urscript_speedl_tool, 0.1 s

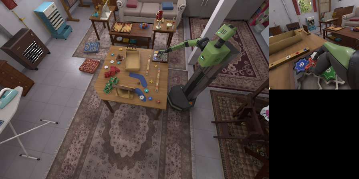R 373 1424 1470, -54 74 -39, -57 1 82, 14, tips 16 25 124, 15 64 125, 7 45 62, -10 43 55. Base. Camera 1482, -2 87 49, 100 3 0

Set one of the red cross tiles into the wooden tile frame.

speedl(in_tool([-0.034, 0.006, 0.042, -0.07, 0.02, -0.01]), a=5)
rq_move(255)
set_thumb([0.000, 0.000, 0.000])
set_index([0.000, 0.000, 0.000])
set_middle([0.000, 0.000, 0.000])
set_ring([0.000, 0.000, 0.000])
set_base([0.000, 0.000, 0.00])
